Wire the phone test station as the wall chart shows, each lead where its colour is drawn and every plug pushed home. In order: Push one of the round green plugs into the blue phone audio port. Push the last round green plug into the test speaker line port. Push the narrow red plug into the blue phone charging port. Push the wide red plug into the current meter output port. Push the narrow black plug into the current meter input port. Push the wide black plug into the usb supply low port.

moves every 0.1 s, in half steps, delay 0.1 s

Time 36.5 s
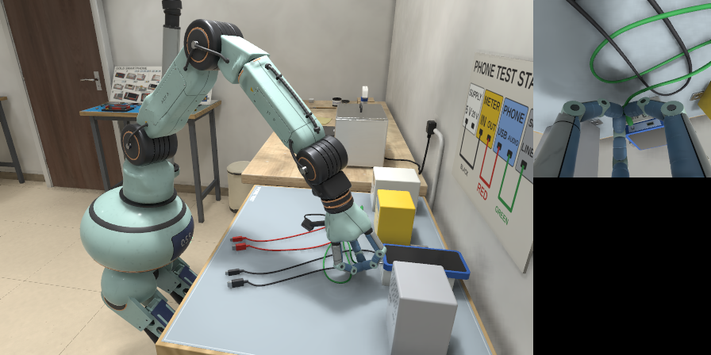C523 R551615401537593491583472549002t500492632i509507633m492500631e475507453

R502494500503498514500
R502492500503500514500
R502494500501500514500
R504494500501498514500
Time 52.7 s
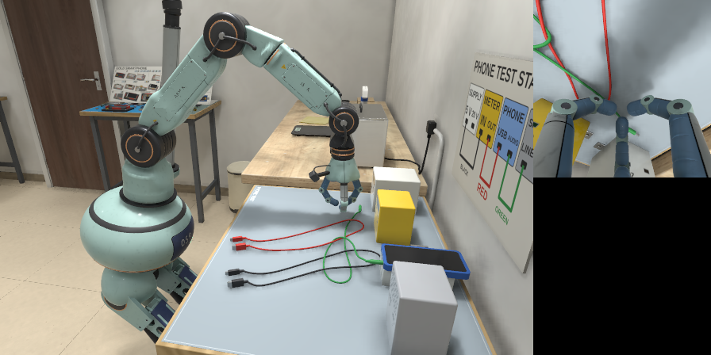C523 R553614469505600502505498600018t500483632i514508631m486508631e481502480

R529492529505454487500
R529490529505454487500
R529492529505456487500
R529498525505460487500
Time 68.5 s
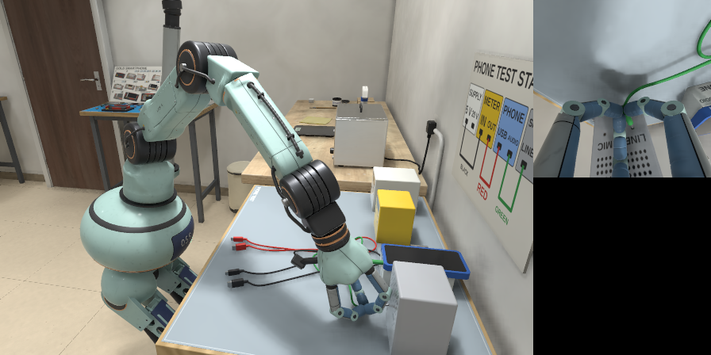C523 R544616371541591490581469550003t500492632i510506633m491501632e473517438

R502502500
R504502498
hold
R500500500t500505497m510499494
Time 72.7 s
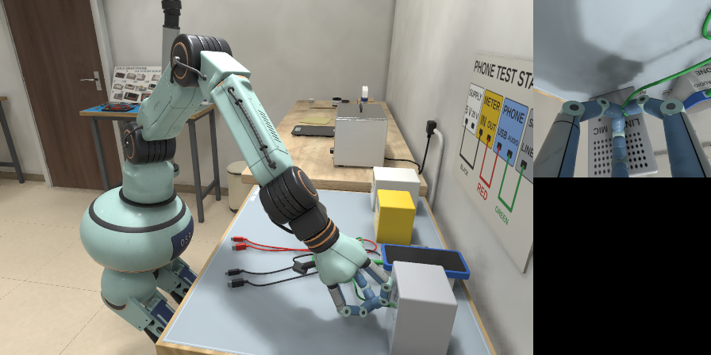C523 R548612371560579486572455553003t500492632i511504634m492498632e470514438

R520500496
R520500496
R520500496
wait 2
R510500497t500513492i479492485m518497486
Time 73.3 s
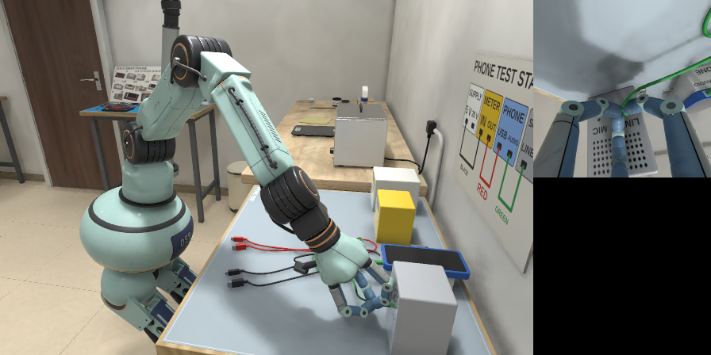C523 R548612370560579486572455553004t500491632i512503633m492498632e471514438

R502500500t500514490i478490482m519495483
R502500500t500509493i483493487m514498488
R502500500t500499498i494500495m503504496
Rt500492501i502504499m495509500
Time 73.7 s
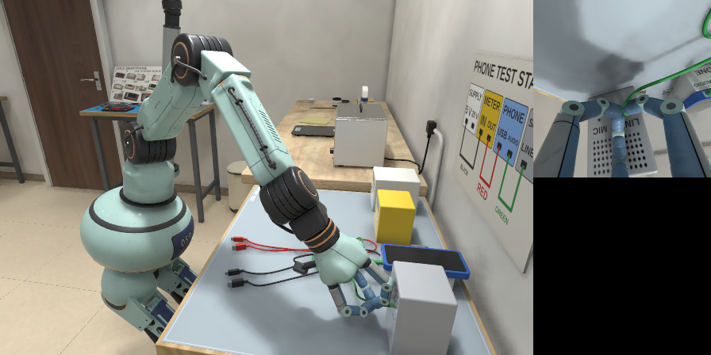C523 R548612371560579486572455553004t500492632i511504633m491498632e470514438

Rt500491502i504505500m494509501
Ri504505500m493508502
R504500502500500500500i503503500m494508502
Rt500499500i501501500m494509503
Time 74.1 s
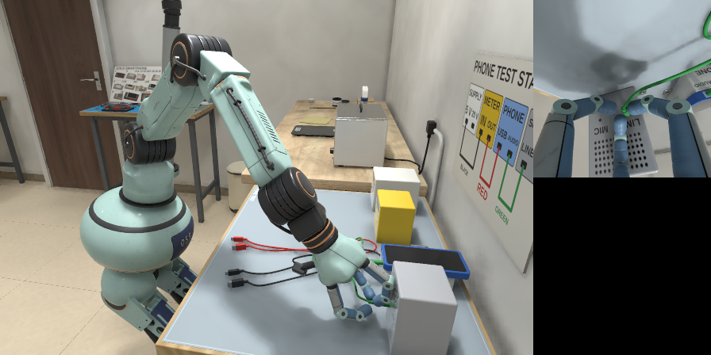C523 R548612370560578486572455553015t500483633i515509632m489503631e470514438

Rt500501500i500499500m494509503
Rm493510503
Rm493510504
Rm492510504
Rm492510505
R504496502m492510505
R494492503m491511506
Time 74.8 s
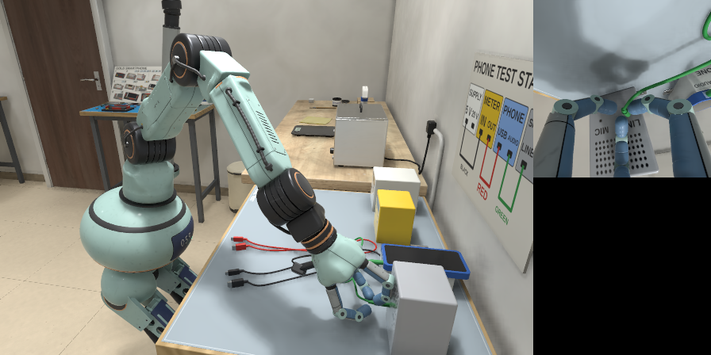C523 R547612371561578486572454552016t500484633i515508632m488506630e470514438

R482484506
R473472507
R465464509m497502502
R465462515505500510500m504495498
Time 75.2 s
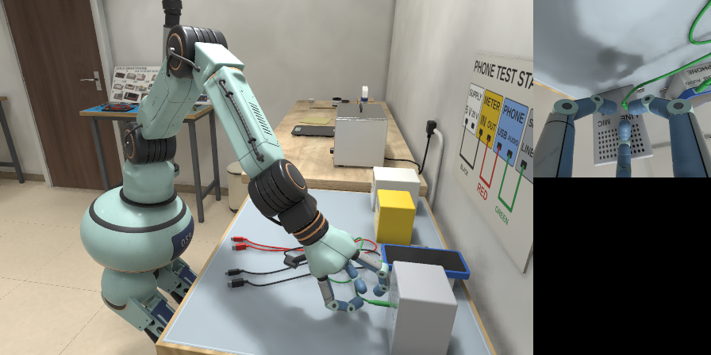C523 R543608372560578486572455553024t500484633i515508632m480516636e468510440

R472468521508500521500m506493497
R478476524509498529500m505494497
R481480528511498535500m503496498
R481478532516500541500
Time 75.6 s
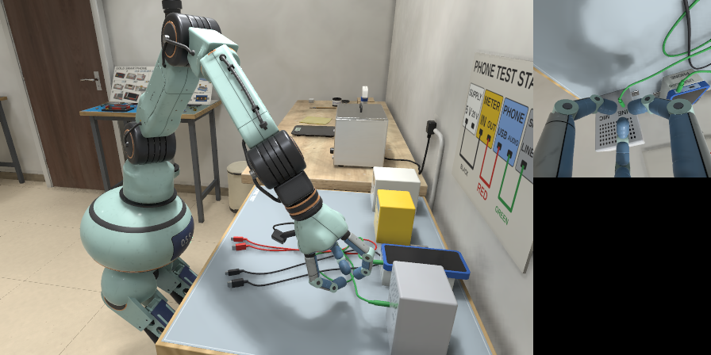C523 R537601377547588491578463551019t500484633i515508632m484510633e465504445

R477478534517500547500
R475478537517500553500
R476476539517500555500
R476476541517500553500
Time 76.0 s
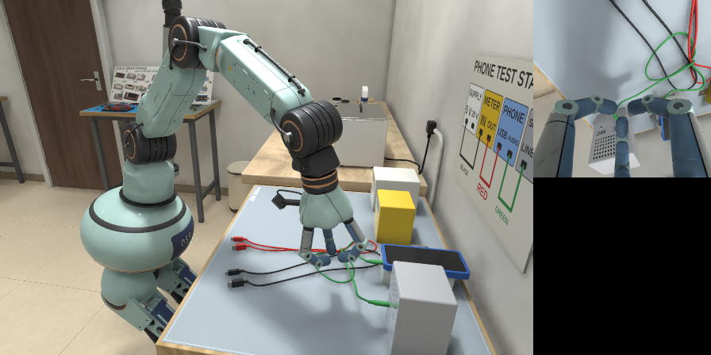C523 R531597385515599502587486548018t500484633i515508632m485508633e468506446

R476478541519500552500
R476480541519500554500
R476480541517500553500
R474482541514500541500
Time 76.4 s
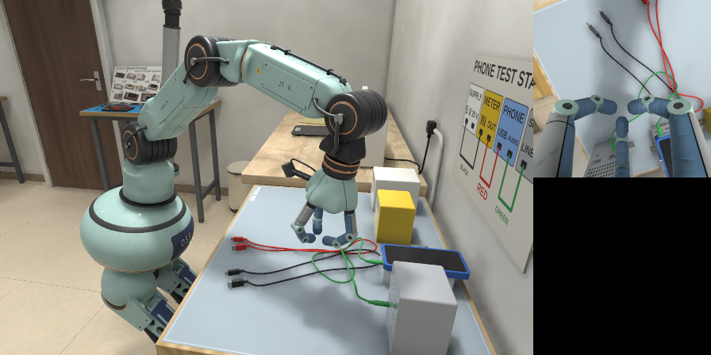C523 R524591394477596515587514548018t500484633i515508632m485508633e476515444

R474486541511500527500
R476490539508500515500
R481492532
R490496517
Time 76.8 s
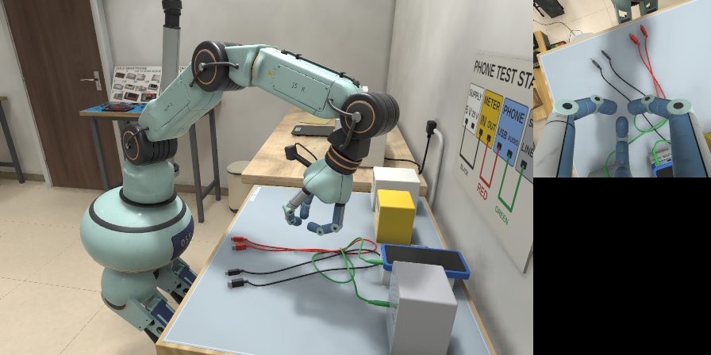C523 R518588402461589521583525549018t500484633i515508632m485508633e480517445

R497498506
hold
hold
Rt500499500i500500501
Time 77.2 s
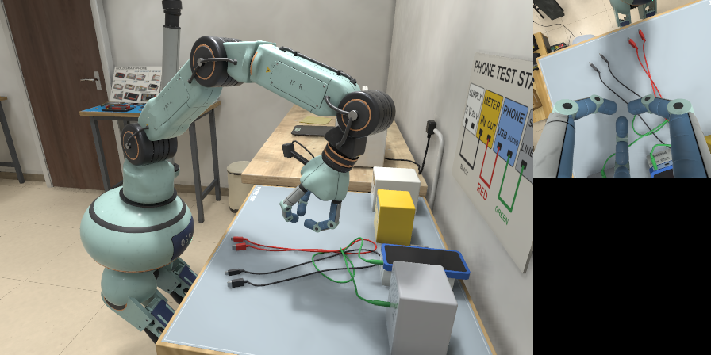C523 R518588404460589522583525549018t500484633i515508632m485508633e479515447

Rt500492506i506504506m493504506
Rt500475514i523514515m476514515
Rt500454515i540523515m459523516
Rt500449508i547527508m453527508
Rt500461500i533519500m468519500
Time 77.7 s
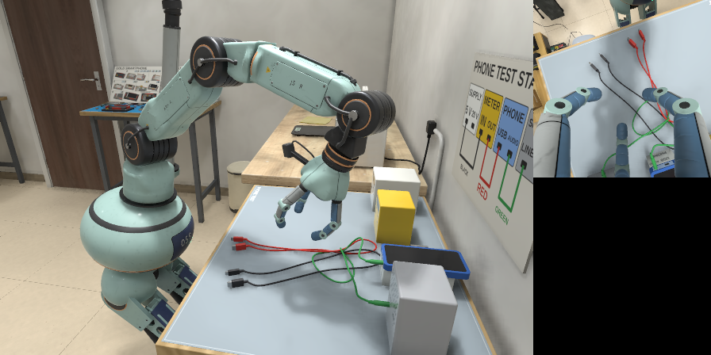C523 R518588404460589522583525549086t500449649i544525649m456525650e479515447

Rt500478497i519511497m481511496
hold
Rt500497499
R498500502498500502500t500506500i496498499m504498499
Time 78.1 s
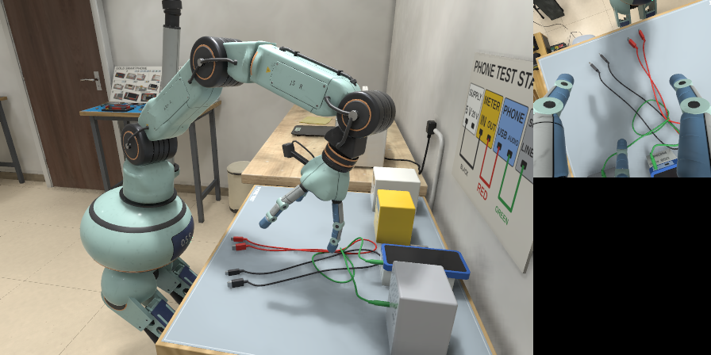C523 R518588404460589522583525549142t500418647i570541647m430540647e479515447

R493506513494500505500t500515500i490494500m510494500
R490512523491500507500m510494500
R489516529489500509500t500509499i491495499m510494499
R487516527489502509500t500505499i491495499m510495499
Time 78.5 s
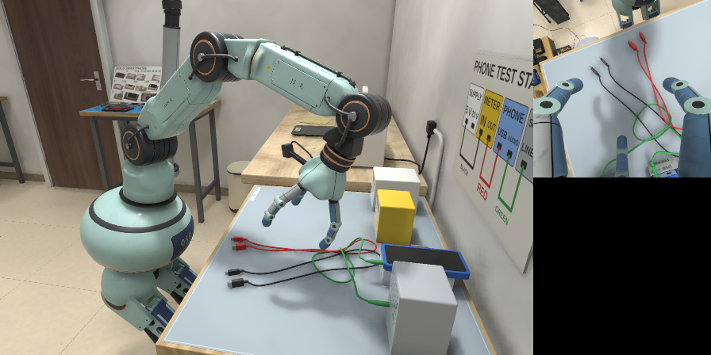C523 R516590407457588517582531548123t500432647i561535647m440535647e479513449

R487516527489502511500t500504500i491495500m510494500
R487516527489502511500t500505500i490494500m511494500
R487516529487502509500t500506500i489494500m511493500
R487516529487502509500t500508500i490494500m511494500
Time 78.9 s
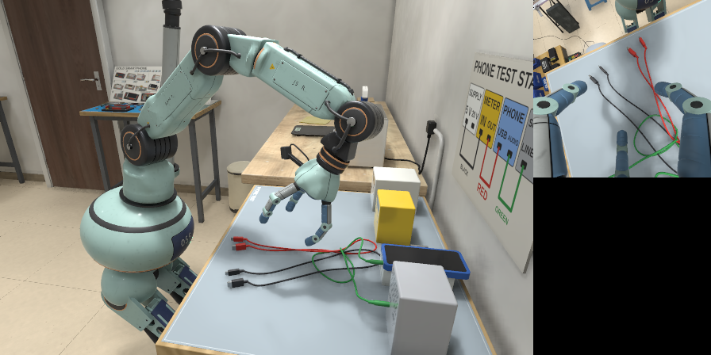C523 R513593413450586510580541543100t500438647i549528647m452528646e479509454

R487516529489502509500t500508500i490494500m511494500
R487516527489502511500t500508500i490494500m511494500
R487516529489502511500t500508500i490494500m510494500
R487518529489502509500t500508500i490494500m510494500
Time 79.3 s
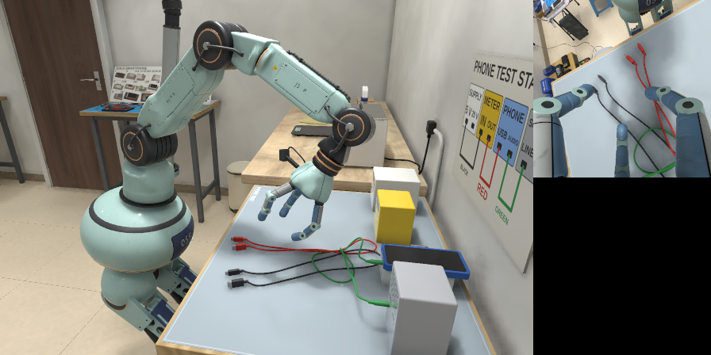C523 R509597419444582503577551538075t500448647i537521647m465520646e479507459

R487518529487502509500t500512500i489494500m510494500
R485516528487502511500t500512500i489494500m510494500
R487516527489500511500t500512500i489494500m510494500
R487516529489500509500t500512500i489494500m509495500
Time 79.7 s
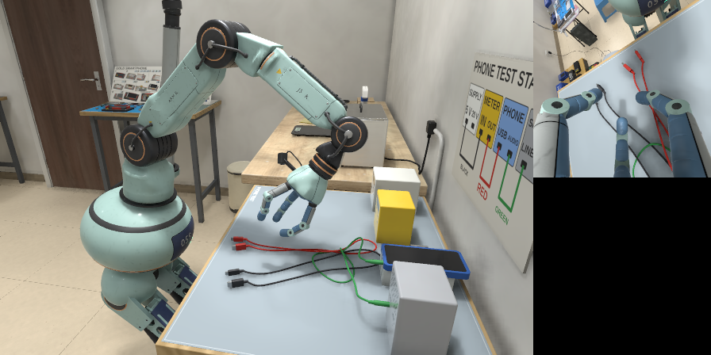C523 R506600425437578496573560532047t500462647i525514647m477513647e480506463

R487516529489502509500t500512500i495497500m504498500
R487516529489502509500t500512500i496497500m503498500
R487518527489502511500t500503499i496498498m503498499
R487518527489502511500t500509496i486492493m514492493
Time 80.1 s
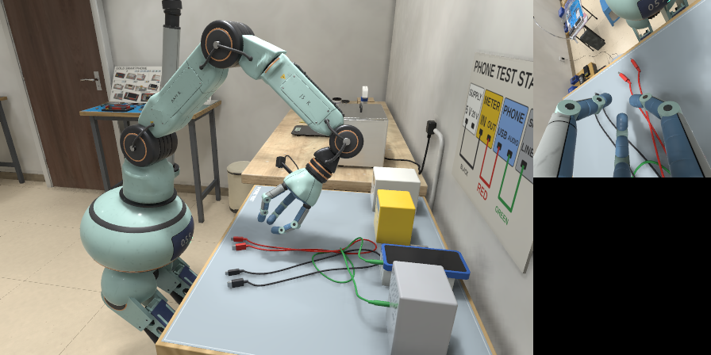C523 R503604431432573490569568526027t500476647i517510647m483510647e482507466

R485516528489502509500t500503499i497498499m503498499
R485516528489502509500t500510497i491495495m509495495
R484518526489502509500t500514495i486492492m513493492
R484518524491502509500t500497501i503502502m496502502
